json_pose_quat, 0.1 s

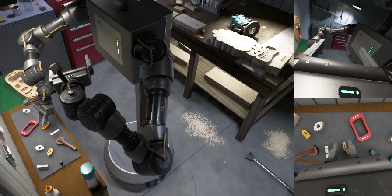R 526 -127 70, 44 12 -89, 26 -97 0, 30. L 359 131 549, -35 -94 -7, -93 34 12, 110. Base. Camera 534 790 1056, -42 -53 -74, -79 61 0
{"right": {"position": [0.526, -0.127, 0.070], "rotation": [0.032, -0.964, -0.128, -0.231], "gripper": 0.030}, "left": {"position": [0.359, 0.131, 0.549], "rotation": [0.583, 0.454, -0.573, 0.354], "gripper": 0.110}, "base": [0.000, 0.000, 0.000]}

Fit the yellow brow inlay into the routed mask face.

{"right": {"position": [0.525, -0.127, 0.068], "rotation": [0.033, -0.964, -0.129, -0.232]}}
